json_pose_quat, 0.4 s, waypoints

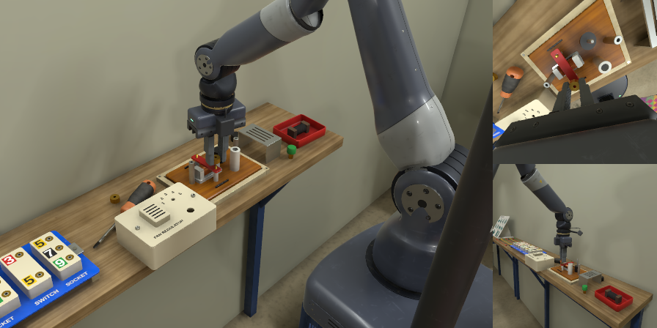R 502 93 80, 1 0 -100, -15 -99 -1, 18. Base. Camera -242 671 720, 61 -55 -57, -64 -76 4
{"arm": {"position": [0.502, 0.093, 0.080], "rotation": [0.003, -0.997, 0.076, -0.003], "gripper": 0.018}, "base": [0.000, 0.000, 0.000]}

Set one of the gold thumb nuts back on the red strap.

{"arm": {"position": [0.501, 0.093, 0.078], "gripper": 0.000}, "base": [0.001, 0.000, 0.000]}
